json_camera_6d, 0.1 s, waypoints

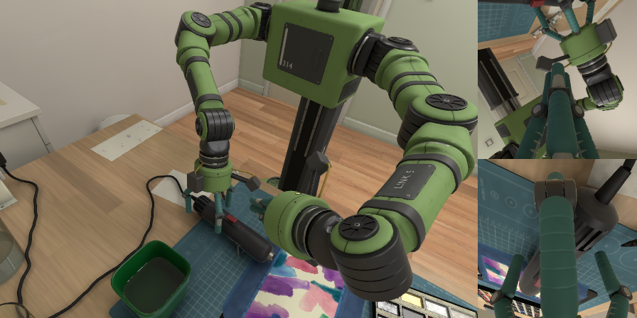R -66 139 617, -8 91 42, -33 -42 85, 102. L 33 82 461, -42 -6 91, -91 4 -42, 2. Camera 544, 8 -75 -65
{"right": {"position": [-0.066, 0.139, 0.617], "rotation": [-0.941, 0.074, -0.330, -0.330, -0.419, 0.846], "gripper": 0.102}, "left": {"position": [0.033, 0.082, 0.461], "rotation": [0.014, 0.998, 0.069, -0.909, 0.041, -0.415], "gripper": 0.002}}

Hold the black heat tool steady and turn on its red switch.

{"right": {"position": [-0.067, 0.140, 0.617], "rotation": [-0.939, 0.077, -0.334, -0.335, -0.416, 0.845], "gripper": 0.102}, "left": {"position": [0.031, 0.090, 0.472], "rotation": [0.214, 0.949, 0.230, -0.868, 0.293, -0.402], "gripper": 0.000}}
